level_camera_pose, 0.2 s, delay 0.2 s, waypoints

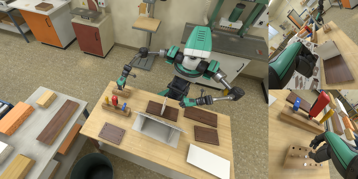R -87 1091 837, 1 100 0, -63 1 -78, 15, tips 15 32 124, 24 62 125, 7 62 125, -10 40 66, -22 39 60. L 432 1002 597, -30 95 6, 94 31 -16, 0, tips 21 -44 80, 18 -48 125, 6 -44 74, -10 -41 66, -22 -39 60. Base. Camera 1209, 2 80 60, 100 -3 0
R478773459501600500437501422015t500500500i500500500m500500500r500500500l500500500 L608750399470595506594531484000t500500500i500500500m500500500r500500500l500500500 B500500500

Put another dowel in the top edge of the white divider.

R477780459500600500437500423015i500501500m500499500r499500500l501500501 L608750399469595506594531484000i499500500r500500501l500500501
